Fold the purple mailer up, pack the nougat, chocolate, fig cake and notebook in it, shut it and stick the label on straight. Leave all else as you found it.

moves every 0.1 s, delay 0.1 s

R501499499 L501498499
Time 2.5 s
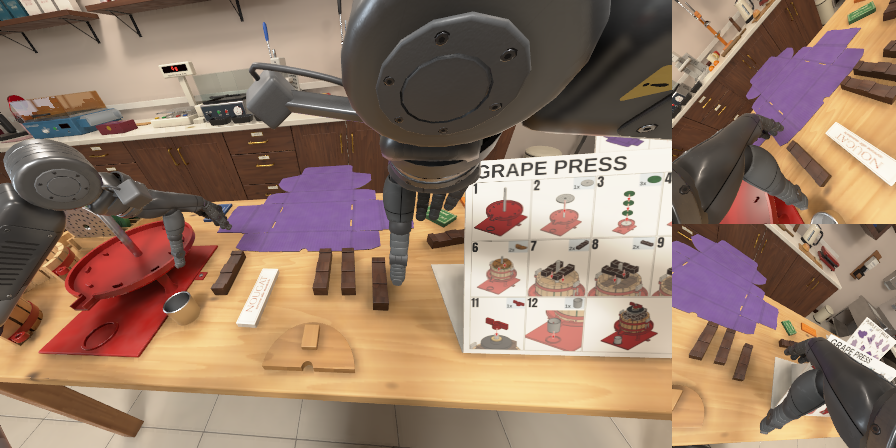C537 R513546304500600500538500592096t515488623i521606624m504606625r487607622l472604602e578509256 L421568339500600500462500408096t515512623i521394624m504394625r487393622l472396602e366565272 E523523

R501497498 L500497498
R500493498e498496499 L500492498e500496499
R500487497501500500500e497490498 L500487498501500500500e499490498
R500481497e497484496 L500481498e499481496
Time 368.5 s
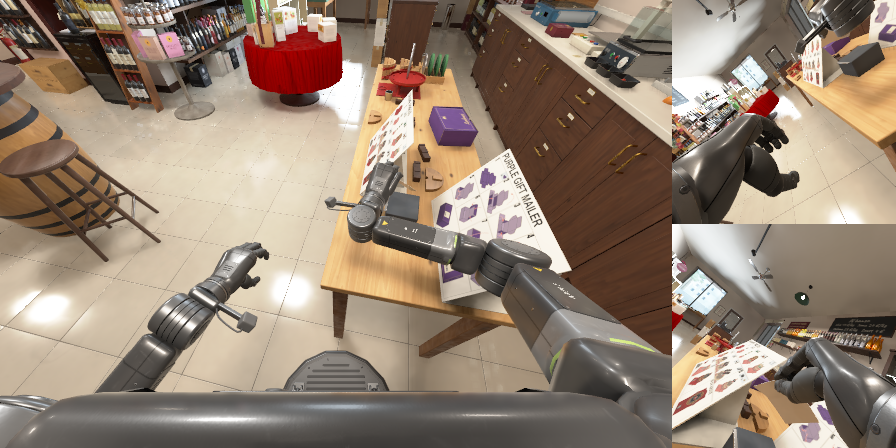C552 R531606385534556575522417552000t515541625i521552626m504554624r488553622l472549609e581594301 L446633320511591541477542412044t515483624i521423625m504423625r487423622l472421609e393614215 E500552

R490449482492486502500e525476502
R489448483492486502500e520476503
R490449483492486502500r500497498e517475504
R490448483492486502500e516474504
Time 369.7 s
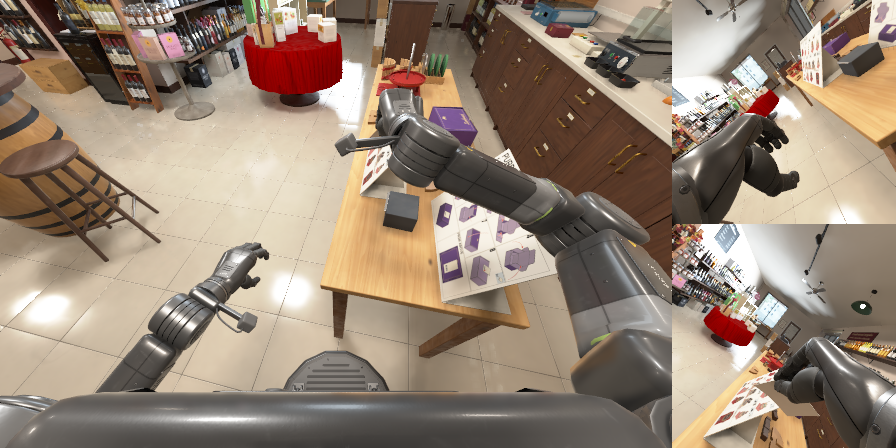C552 R521563370500574567500433574000t515541625i522551626m504553624r487553622l472549609e594572305 L446633320511591541477542412044t515483624i521423625m504423625r487423622l472421609e393614215 E500552

hold
hold
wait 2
R500501500
hold
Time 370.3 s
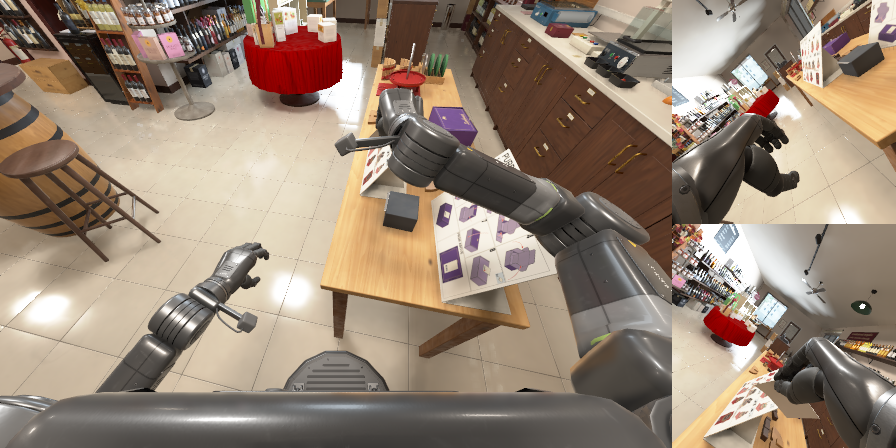C552 R521563370500574567500433574000t515540625i521551626m504553624r488552621l472549609e594572305 L446633320511591541477542412044t515483624i521423625m504423625r487423622l472421609e393614215 E500552

hold
hold
B499499501
B497496504
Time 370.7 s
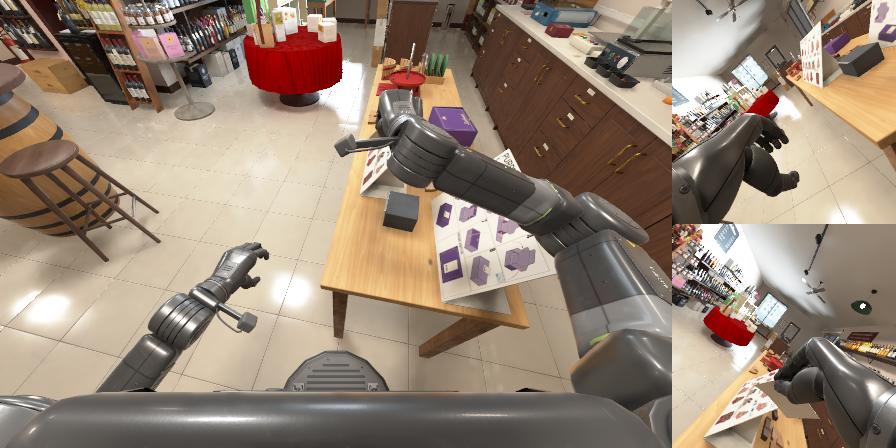C552 R521564370500574567500433574000t515540624i521551626m504553624r488552621l472549609e594572305 L446633320511591541477542412044t515483624i521423625m504423625r487423622l472421609e393614215 E500552

B494493508
B491489513
R503498498500500500500 B488484518
B485480522
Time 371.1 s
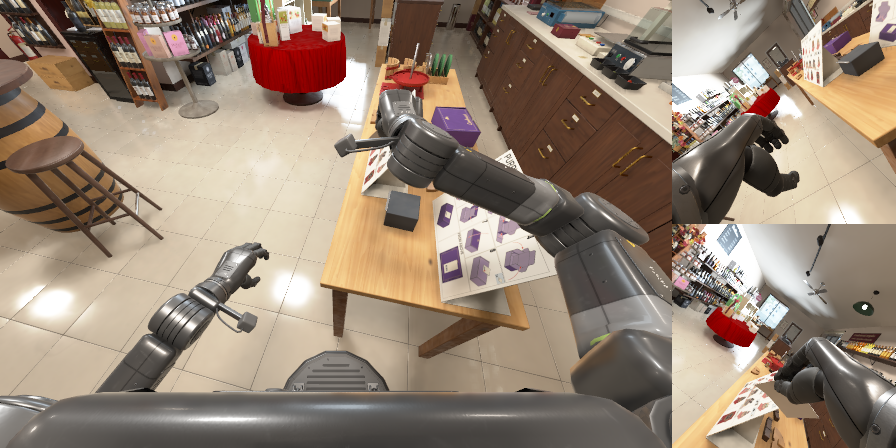C552 R521564370500574567500433574000t515540624i521551626m504553624r488552621l472549609e596572304 L446633320511591540477542412044t515483624i521423625m504423625r487423622l472421609e395614213 E500552

B482477526
B480473530
B477469534
B474466538
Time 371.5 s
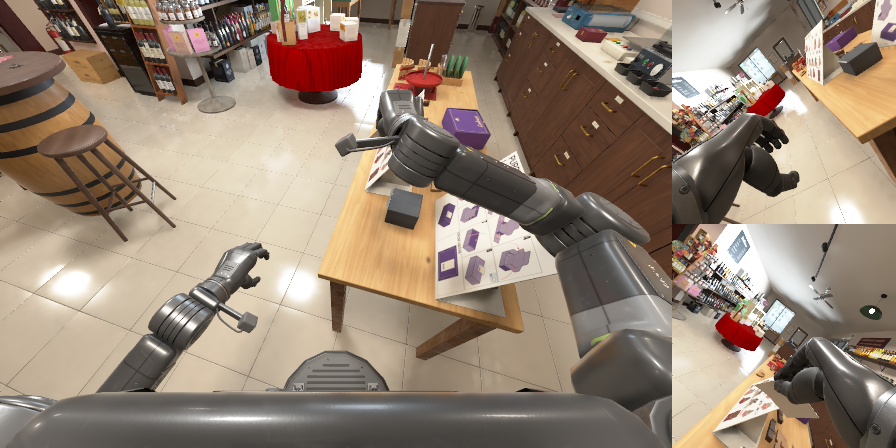C552 R521563370500574567500433574000t515540624i521551626m504553624r488552621l472549609e596572305 L446633320511591541477542412044t515483624i521423625m504423625r487423622l472421609e396614212 E500552

B472463542
B470459545
B468456548
B466453552
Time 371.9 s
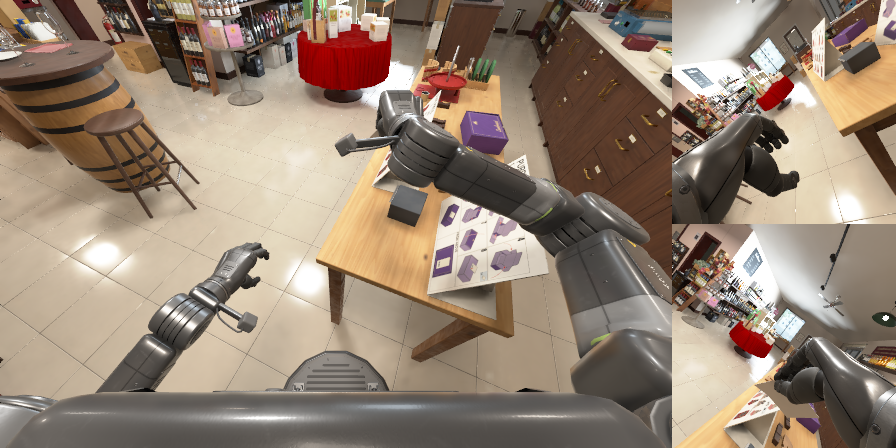C552 R521563370500574567500433574000t515540624i521551626m504553624r488552621l472549609e595572305 L446633320511591541477542412044t515483624i521423625m504423625r487423622l472421609e393614215 E500552

B465451554
B462448557
R502500500 B461446559
B460444562
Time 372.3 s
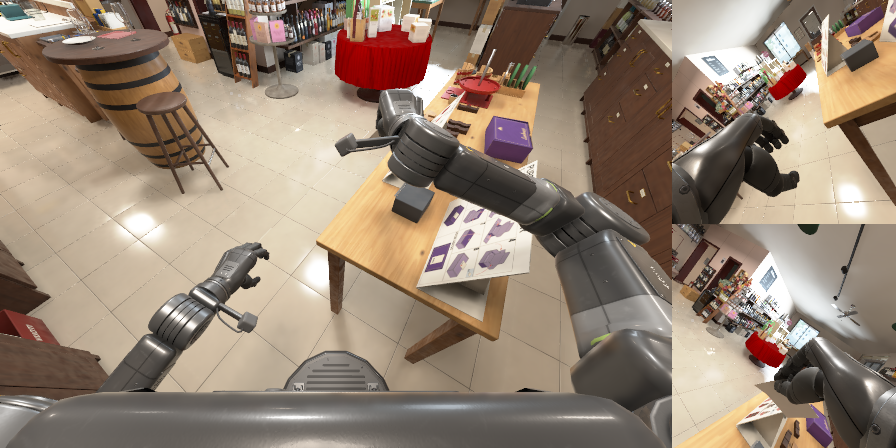C552 R521563370500574567500433574000t515541624i521551626m504553624r488552621l472549609e595572305 L446633320511591541477542412044t515483624i521423625m504423625r487423622l472421609e393614215 E500552

B459442564
B458441565
B457439566
Rt503513496 B457438567
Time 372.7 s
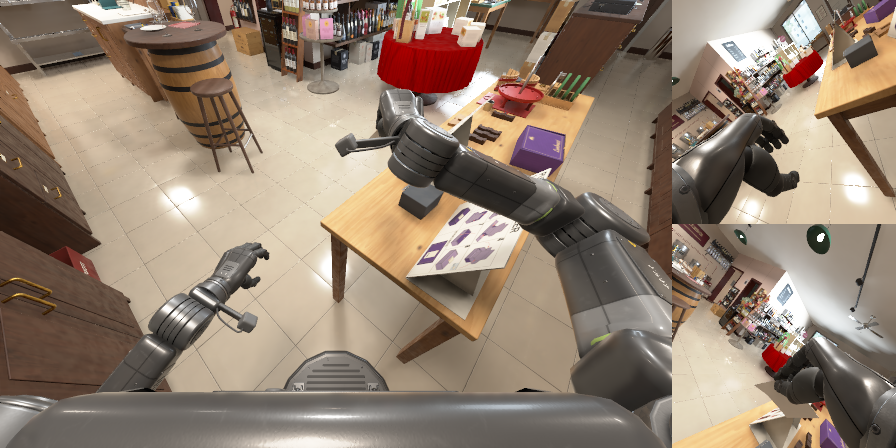C552 R521563370500574567500433574000t515541624i521551626m504553624r488552621l472549609e596572305 L446633320511591541477542412044t515483624i521423625m504423625r487423622l472421609e397614210 E500552

B457438567
B456438568
B456438568
B456438568
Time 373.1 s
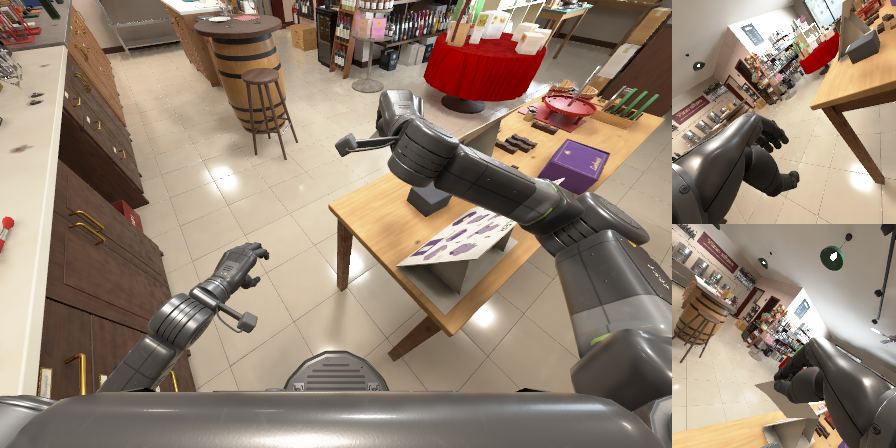C552 R521563370500574567500433574000t516541625i521551626m504553624r488552621l472549609e596572305 L446633320511591541477542412044t515483624i521423625m504423625r487423622l472421609e397614210 E500552

B456438568
B457439566
B458440565
B459441564
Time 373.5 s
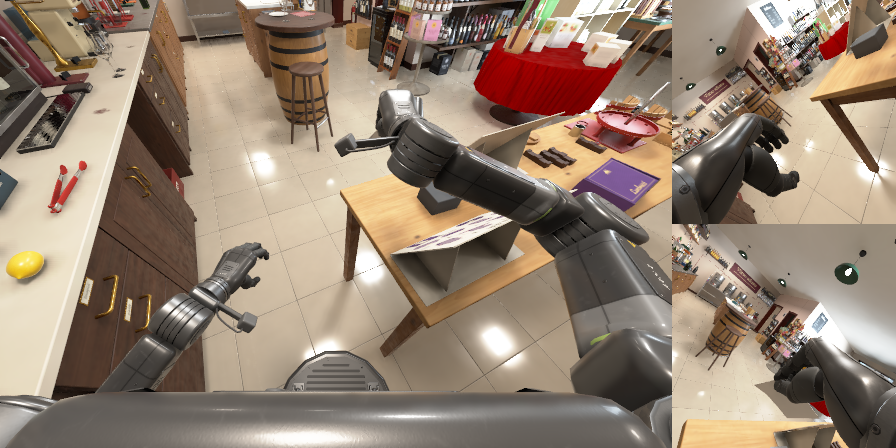C552 R521563370500574567500433574000t516541625i521551626m504553624r488552621l472549609e595572306 L446633321511591541477542412044t515483624i521423625m504423625r487423622l472421609e393614215 E500552

B460443563
B461446560
B461447559
B463450555
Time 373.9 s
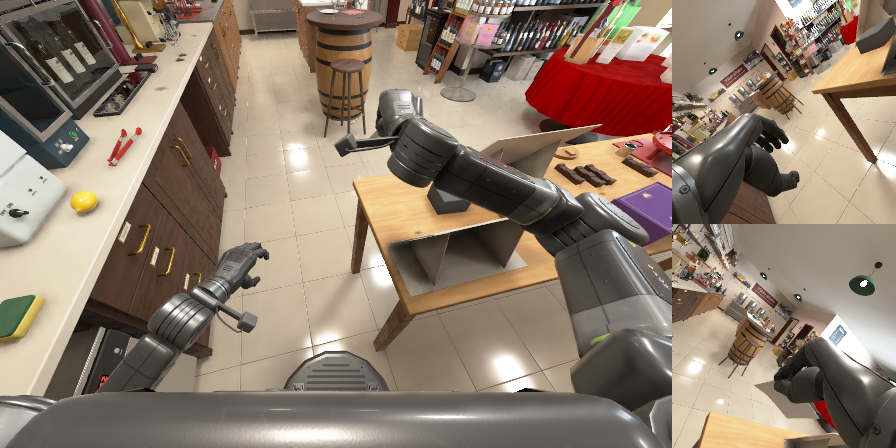C552 R521563370500574567500433574000t516541625i521551626m504553624r488552621l472549609e595572305 L446633320511591541477542412044t515483624i521423625m504423625r487423622l472421609e396614211 E500552

B466452553
B467454550
B469457547
B471461543
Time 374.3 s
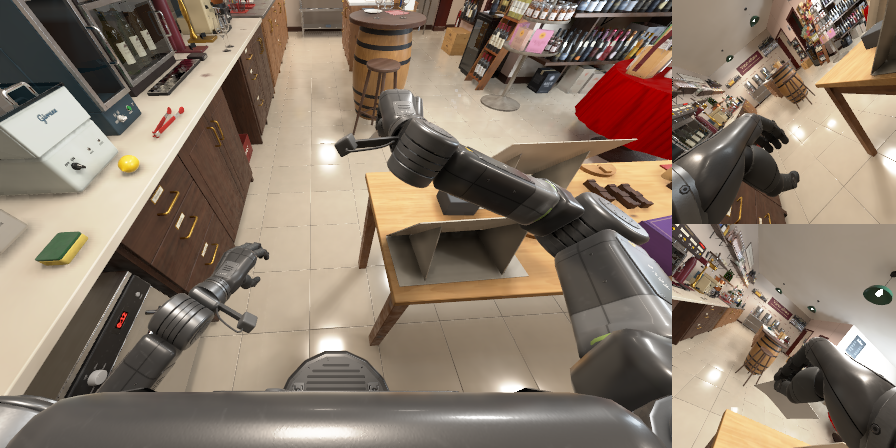C552 R521563370500574567500433574000t516541625i521551626m504553624r488552621l472549609e595572305 L446633321511591541477542412044t515483624i521423625m504423625r487423622l472421609e395614212 E500552

B474465539
B476469535
B479472532
B481475528
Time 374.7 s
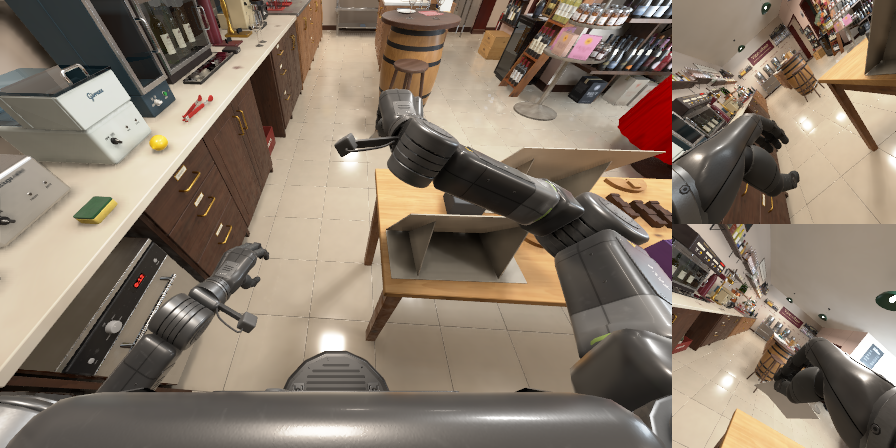C552 R521563370500574567500433574000t516541625i521551626m504553624r488552621l472549609e594572306 L446633321511591541477542412044t515483624i521423625m504423625r487423622l472421609e392614215 E500552

B484479524
B487483519
B490487515
B492490511
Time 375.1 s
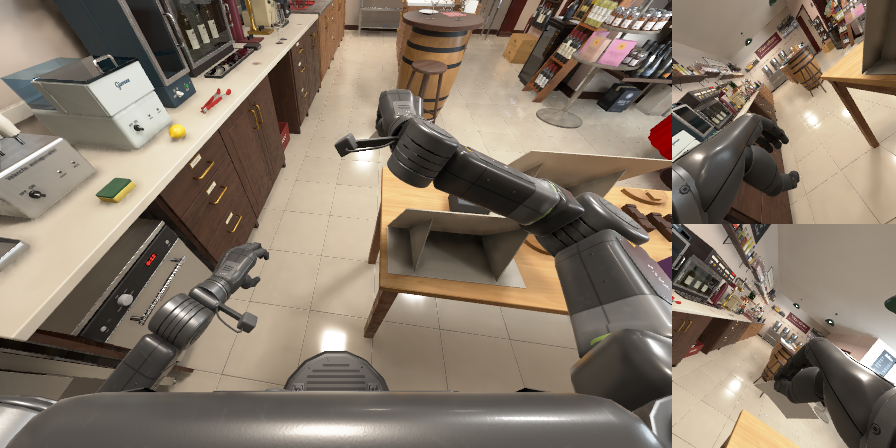C552 R521563370500574567500433574000t516541625i521551626m504553624r488552621l472549609e594572305 L446633321511591541477542412044t515483624i521423625m504423625r487423622l472421609e393614214 E500552

B496495506
hold
hold
hold
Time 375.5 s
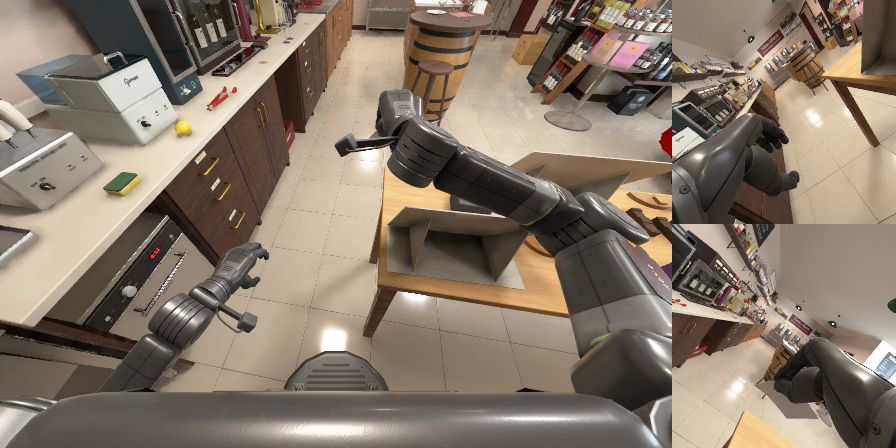C552 R521563370500574567500433574000t516541625i521551626m504553624r488552621l472549609e594572306 L446633321511591541477542412044t515483624i521423625m504423625r487423622l472421609e392614215 E500552

B499498501
B498495501
B497492502
B496488503
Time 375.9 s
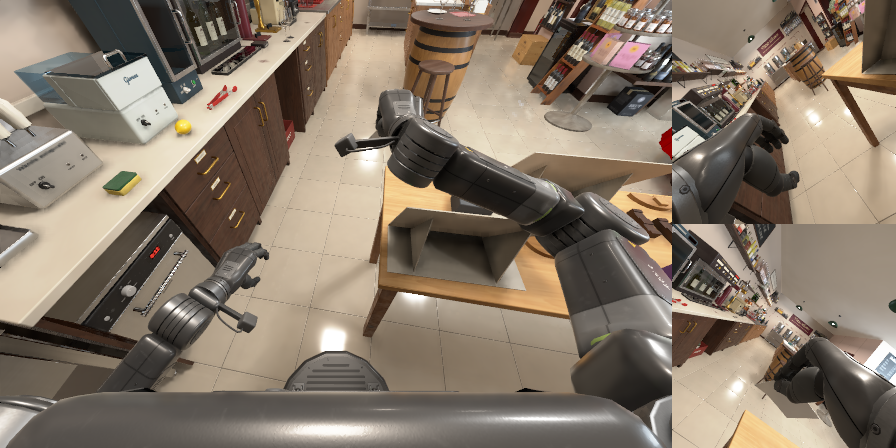C552 R521564370500574567500433574000t516541625i521551626m504553624r488552621l472549609e595572305 L446633320511591541477542412044t515483624i521423625m504423625r487423622l472421609e394614214 E500552

B494484505
B493481505
B492477506
B491474507
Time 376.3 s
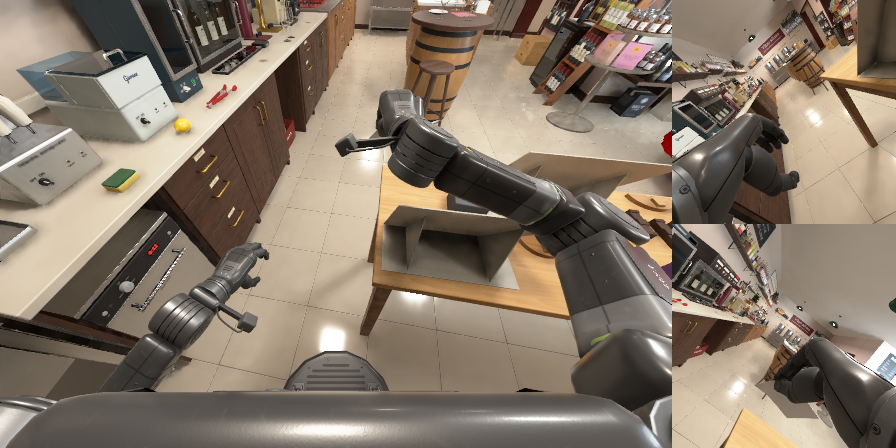C552 R521564370500574567500433574000t516541625i521551626m504553624r488552621l472549609e596572304 L446633320511591541477542412044t515483624i521423625m504423625r487423622l472421609e395614214 E500552

B489470508
B488467509
B487463510
B486461511
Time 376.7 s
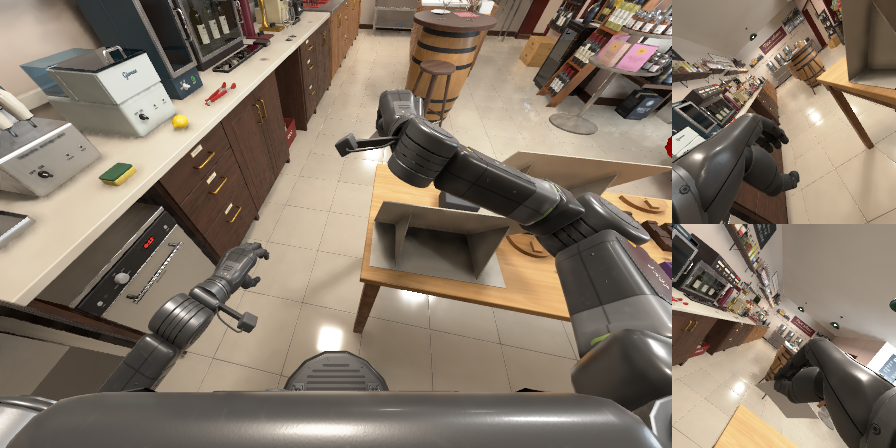C552 R521564370500574567500433574000t516541625i521551626m504553624r488552621l472549609e597572304 L446633320511591541477542412044t515483624i521423625m504423625r487423622l472421609e395614214 E500552

B485457511
B484454512
B483451513
B482449514
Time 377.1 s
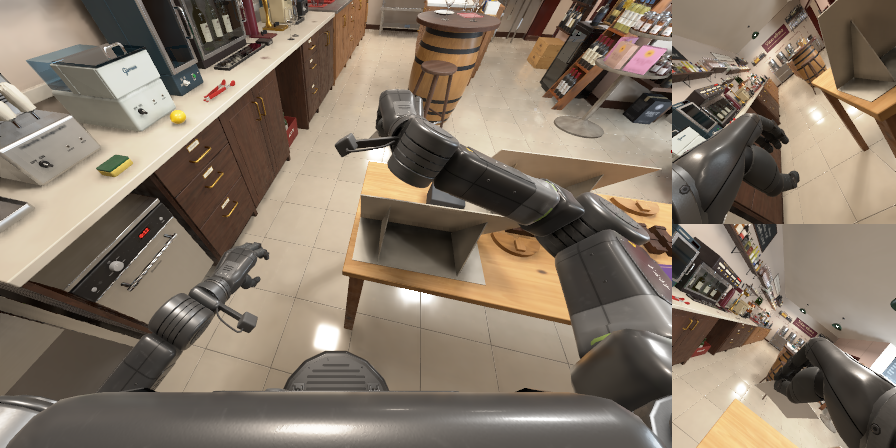C552 R521564370500574567500433574000t516541625i521551626m504553624r488552621l472549609e595572305 L446633320511591541477542412044t515483624i521423625m504423625r487423622l472421609e393614215 E500552

B481446515
B480443515
B479441516
Rt503514495i499495499 B479439516
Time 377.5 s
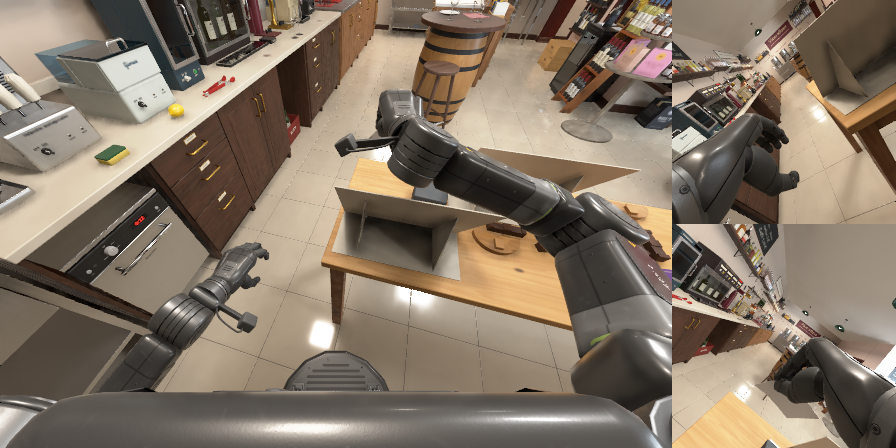C552 R521564370500574567500433574000t516541625i521551626m504553624r488552621l472549609e598572304 L446633320511591541477542412044t515483624i521423625m504423625r487423622l472421609e397614213 E500552

B478437517
B478435517
Ri499491497r500498499 B477434518
B477432519
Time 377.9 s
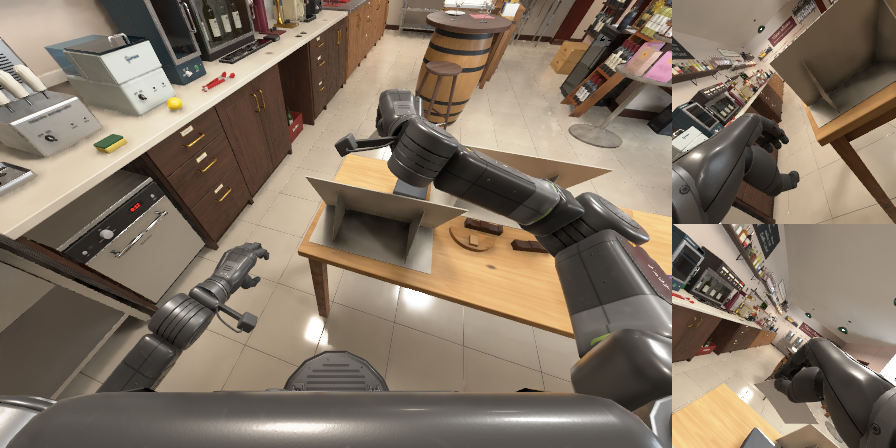C552 R521564370500574567500433574000t516542624i521554627m504554624r488552621l472549609e594572305 L446633320511591541477542412044t515483624i521423625m504423625r487423622l472421609e393614215 E500552

B476431519
B476430519
B475429519
B475428519
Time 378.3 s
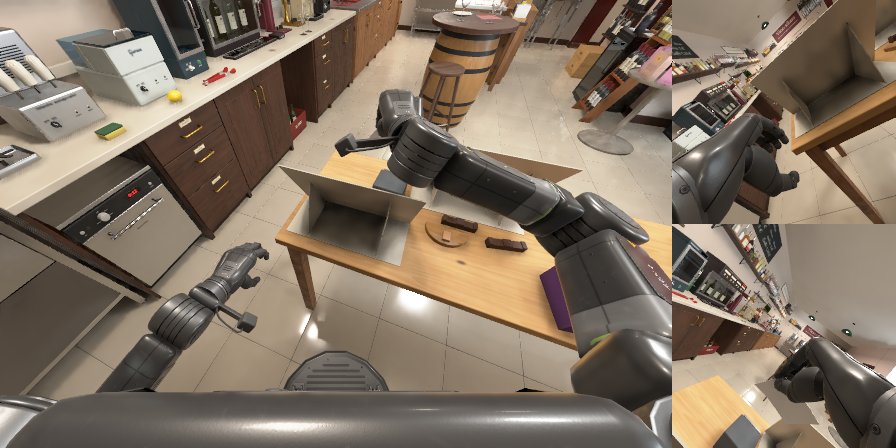C552 R521563370500574567500433574000t516542624i521553627m504554624r488551621l472549609e598572304 L446633320511591541477542412044t515483624i521423625m504423625r487423622l472421609e397614213 E500552

B475427519
Rt502511496i500491497m500498500r500499499 B475427520
B475426520
B474426520
